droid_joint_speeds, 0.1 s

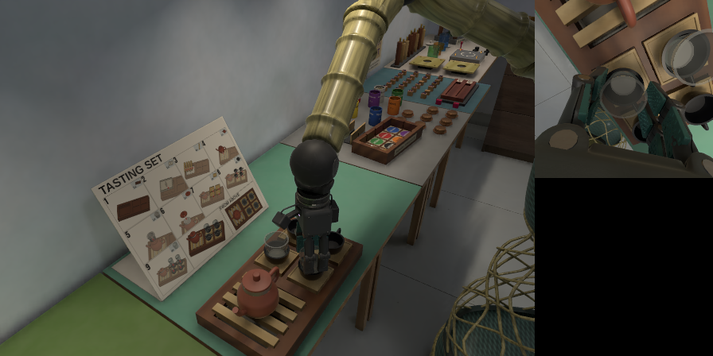R joints 119 -1 52 91 -55 -57 53, 697 198 851, 0 -1 -100, 31 -95 1, 53. Torso joints 550. Camera 679 811 1460, 14 -82 -56, -99 -14 -4

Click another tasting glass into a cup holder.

[0.00, 0.00, 0.00, -0.02, 0.01, -0.01, -0.01, 0.62, 0.001]
